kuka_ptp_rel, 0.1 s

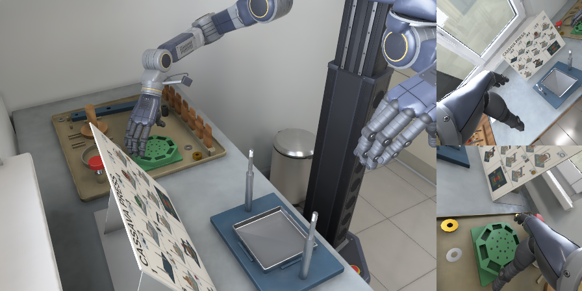R joints 83 60 -96 98 70 -53 -18, 464 -298 54, 0 0 -100, 86 51 0, 96, tips 15 -32 110, 21 125 111, 4 126 112, -13 127 109, -29 121 89. L joints 72 87 -42 88 94 -102 -12, 446 372 392, 0 0 -100, -88 48 0, 96, tips 15 12 123, 21 -106 124, 4 -106 125, -13 -107 122, -28 -104 102. Torso joints 606. Base. Camera 944 539 725, -54 -61 -59, -75 67 -1

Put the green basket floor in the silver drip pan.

R: PTP_REL {A1 0.16, A2 -0.50, A3 -0.28, A4 -0.30, A5 -0.14, A6 0.43, A7 -0.45}
